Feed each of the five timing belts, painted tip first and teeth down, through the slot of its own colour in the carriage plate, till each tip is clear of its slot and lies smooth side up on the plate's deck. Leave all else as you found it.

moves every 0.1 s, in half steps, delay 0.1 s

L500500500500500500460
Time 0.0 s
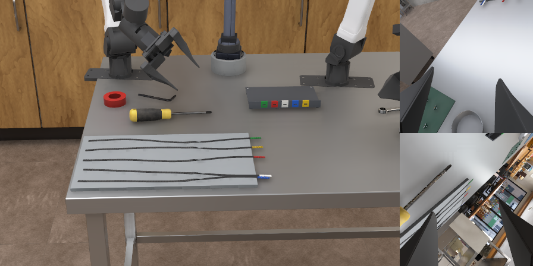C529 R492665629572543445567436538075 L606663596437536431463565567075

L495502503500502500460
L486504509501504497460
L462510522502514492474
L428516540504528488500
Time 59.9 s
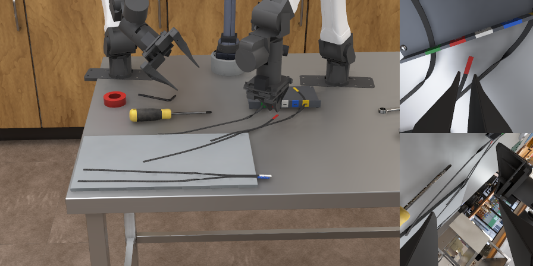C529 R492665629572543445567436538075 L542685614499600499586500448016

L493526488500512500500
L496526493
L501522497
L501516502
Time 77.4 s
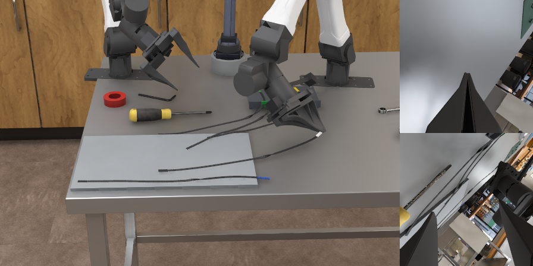C529 R492665628572543445567436538075 L568682591559568455554426459001

L505510629503436505500
L501510622502450503500
L497512613501466502500
L500516583503482501500
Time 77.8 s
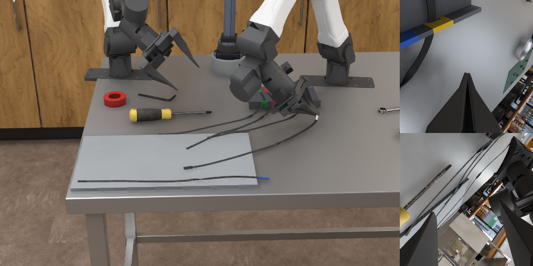C529 R492665629572543445567436538075 L569684614568570478566428478001

L501516547
L500512519500498500500
L500506507500500500512
L501504502500500500500
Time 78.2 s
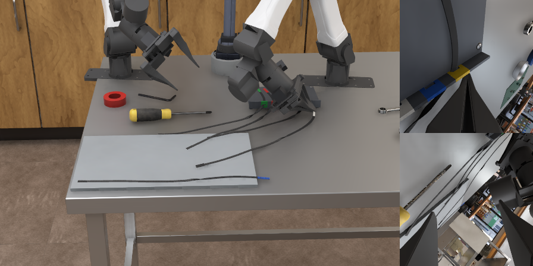C529 R492665629572543445567436538075 L569687620569570481567429479007

hold
hold
L498500501
L494494501
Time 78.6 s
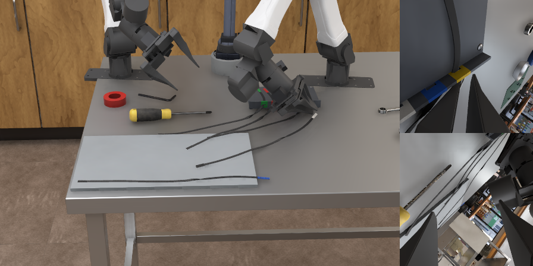C529 R492665629572543445567436538075 L569687620569570481567429479013

L491486501499500503500
L485480498502502511500
L482480495506504520504
L485486491513512536500
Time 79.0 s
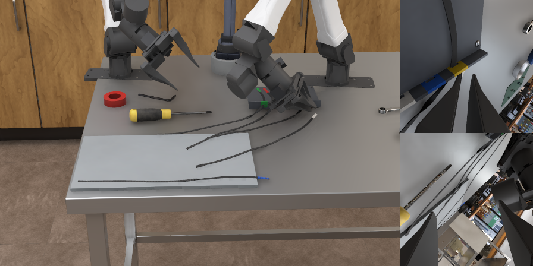C529 R492665628571543445567436537075 L567684619565574482570433477017

L494494487519516552500
L499498484523518559500
L499500484524518561500
L498502485524520561500
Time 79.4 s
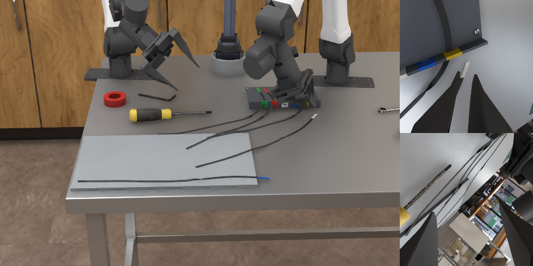C529 R492665629572543445567436538075 L566683616534593488585464462017

L499500487521520560500
L500498488516516549500
L499496491511510533500
L500498496506506517500
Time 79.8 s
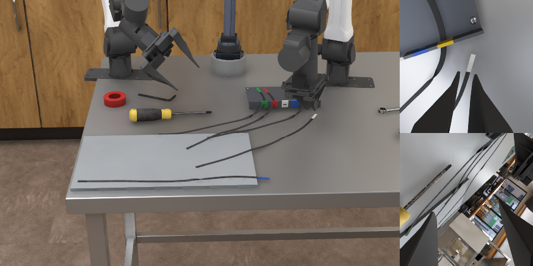C529 R492665629572543445567436538075 L566684614502600497587497451017

hold
L499498498499500503500
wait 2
L502506496500502500500
L504516495
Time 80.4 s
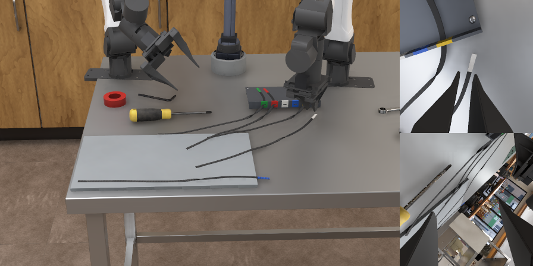C529 R492665629572543445567436538075 L566684614499600498587500450017

L503524493503502501500
L503528493504502500500
L502526496
L502518499502502499500
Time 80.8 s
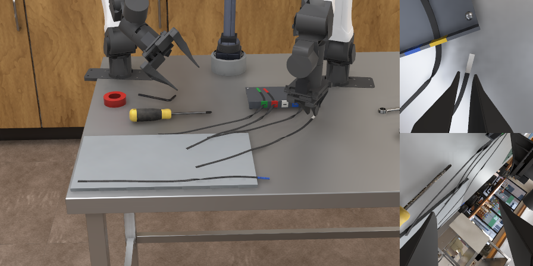C529 R492665629572543445567436538075 L566688612499600499586501449017

L501512502
L503510501
hold
L501508502500500500491
hold
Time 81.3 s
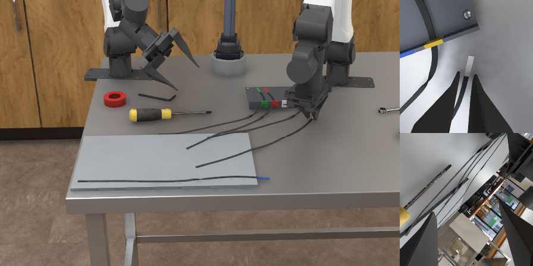C529 R492665629572543445567436538075 L566689612499600499586500449017

hold
L500510504503500501497
hold
hold
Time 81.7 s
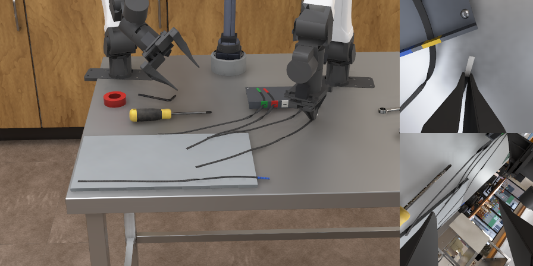C529 R492665629572543445567436538075 L567689612500600499586500449005

L500508504503502501508
hold
hold
hold
hold
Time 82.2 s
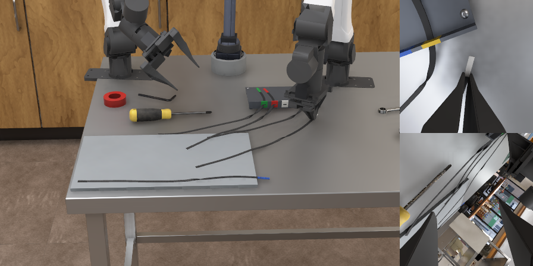C529 R492665629572543445567436538075 L567689612500600499586500448006

L498494501501500502500
L493480497498498501500
L483468496498496501500
L470462498497492502500
L449470501499486503500
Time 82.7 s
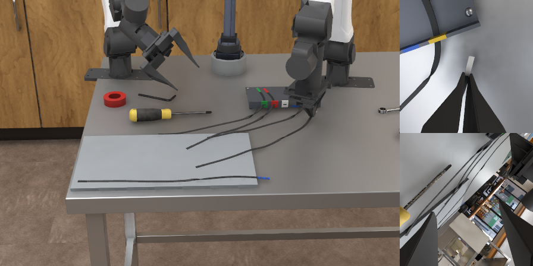C529 R492665629572543445567436538075 L564685612500600499587500451006

L434484504499480503500
L428494505499478503500
L434502508498480501500
L451510512502486499500
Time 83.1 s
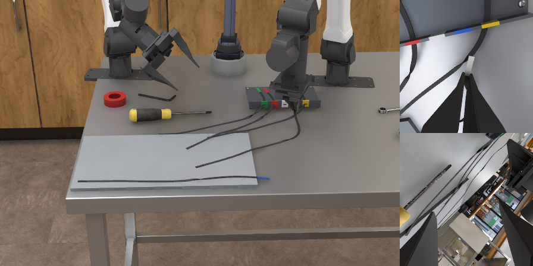C529 R492665628571543445567436537075 L552683613498600498593501462006

L471514514
L488510510
L495502508498500501500
L498502508
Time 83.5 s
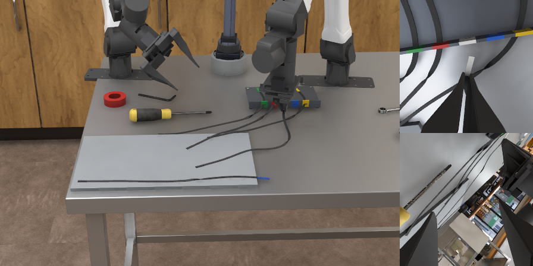C529 R492665629572543445567436538075 L548684615498600499594501465006

L499502510
L499500510
L500498507
L499498506
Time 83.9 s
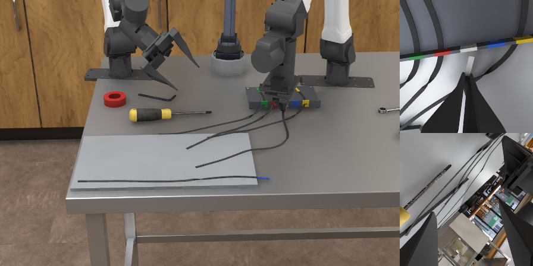C529 R492665629572543445567436538075 L548685617499600499594501465006

hold
hold
hold
L499498503
L499498506500500500500
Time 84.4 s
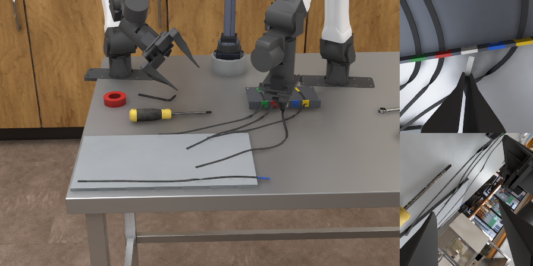C529 R492665629572543445567436538075 L548685617498600499594501465006

L500500507
L500500507
L500502507
L499500506500498500500
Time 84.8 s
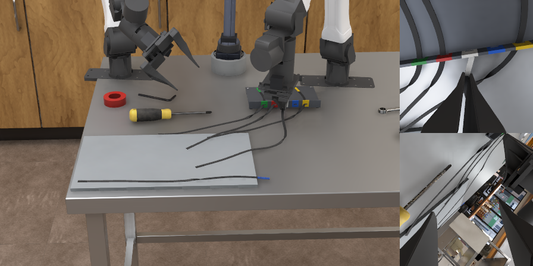C529 R492665629572543445567436538075 L548685618499600499593501464006

L499500503500494500500
L499500503500488500500
L500500504500480500500
L504500507502472499500
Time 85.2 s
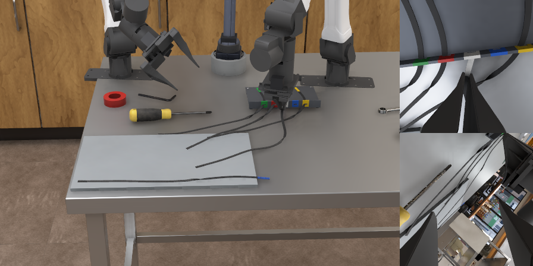C529 R492665629572543445567436538075 L548685618499600499595501469006

L508500509503464501500
L509500511503462501500
L507500512504472500500
L503500512
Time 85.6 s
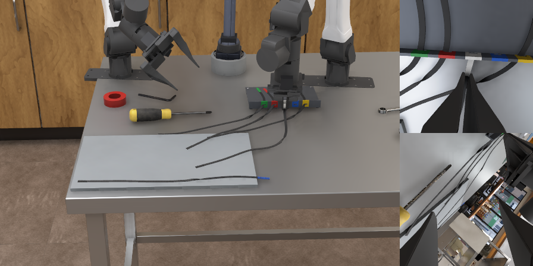C529 R492665628571543445567436537075 L550685618500600498600500492006

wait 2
L500500500503500501500
L499500491502502499500
L494498487500516500500
L490498485501532502500
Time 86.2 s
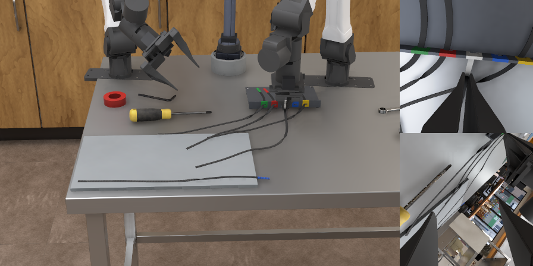C529 R492665629572543445567436538075 L549685617500600498600500491006

L491498486501542502500
L493500488498542501500
L493498497498528501500
L498498504
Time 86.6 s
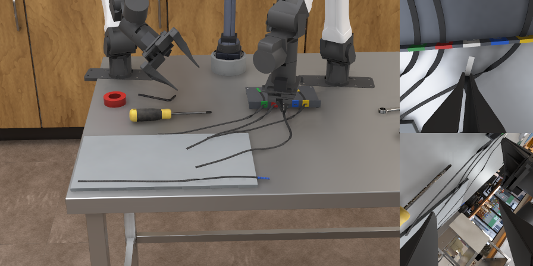C529 R492665629572543445567436538075 L548685615499600498594500467006

L498498508
L499500510
L500500512
L499500510
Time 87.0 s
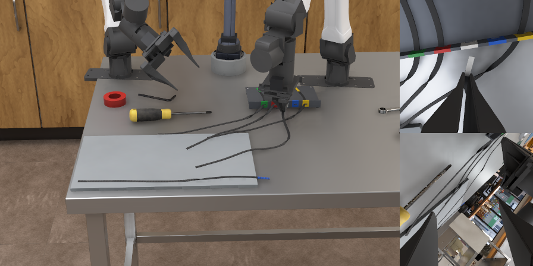C529 R492665629572543445567436538075 L548685616499600498593500464006

hold
hold
hold
L498498504
L497498507500500500500
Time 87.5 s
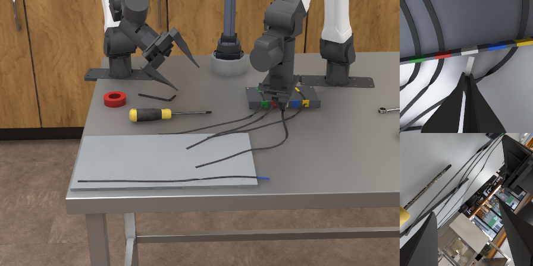C529 R492665629572543445567436538075 L548685617499600498593500464006

L498500508
L498500508
L500500507
L500498507500498500500
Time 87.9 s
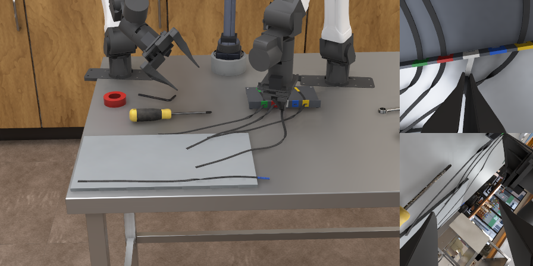C529 R492665628572543445567436538075 L548685618499600498593500464006

L501498506500494500500
L501498506501488502500
L501500506503480501500
L504500510503472501500
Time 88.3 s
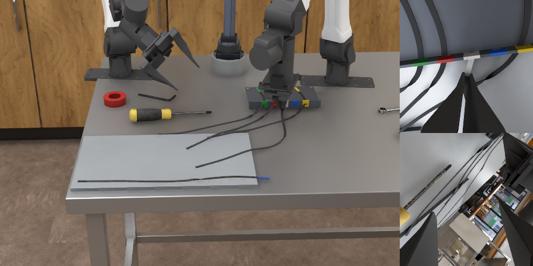C529 R492665629572543445567436538075 L548685618499600498596500470006

L507500512503464501500
L510500515504462500500
L508500516504472500500
hold
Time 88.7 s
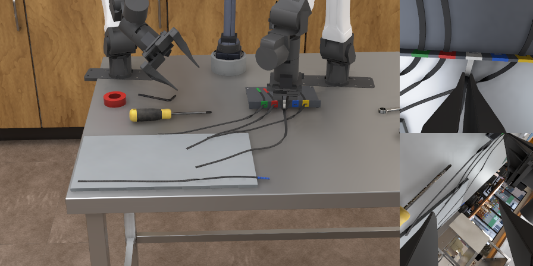C529 R492665629572543445567436538075 L550685618500600496600500491006

hold
hold
L501500502504500500500
L501500490502502499500
L498500485503516501500
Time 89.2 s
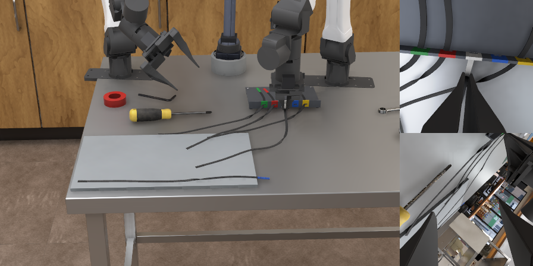C529 R492665629572543445567436538075 L550685617500600496600499492006

L496498486503532501500
L494498490503542501500
L493498493503542501500
L496498500503528501500
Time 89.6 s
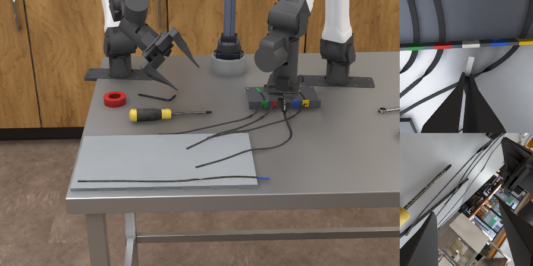C529 R492665629572543445567436538075 L549685615499600497595500469006

L497498507
L498500508
L499500510
L500500512
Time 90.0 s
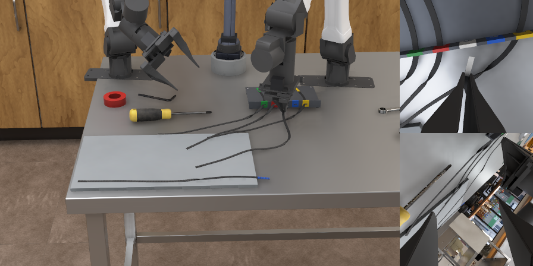C529 R492665629572543445567436538075 L548685616499600498593500464006

L500498512
hold
hold
hold
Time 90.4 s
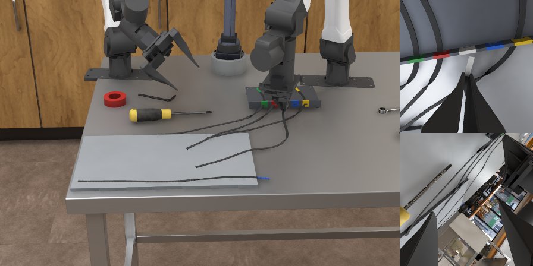C529 R492665629572543445567436538075 L549685617499600498593500464006

L497498507
hold
L495500508
L497500507
L496500509502500499500
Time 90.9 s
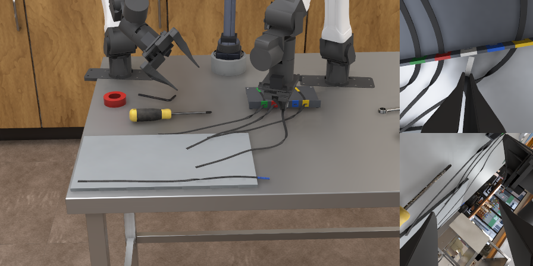C529 R492665629572543445567436538075 L548685618499600498593500464006

hold
L499498506501494502500
L499498503501488502500
L501500506503478501500
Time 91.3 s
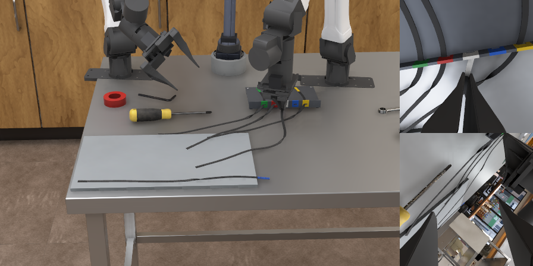C529 R492665629572543445567436538075 L548685618499600498594500466006

L505500508503470501500
L509500511503462501500
L509500514503462501500
L507502515504474500500
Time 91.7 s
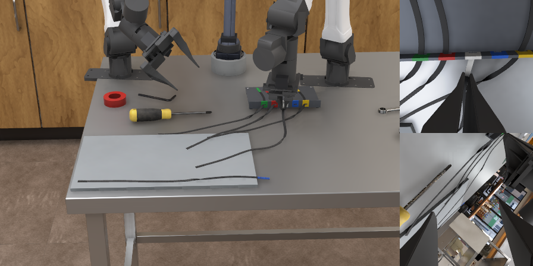C529 R492665628572543445567436538075 L549685618499600497599500484006

hold
hold
L501500502503500501500
L501500490500502500500
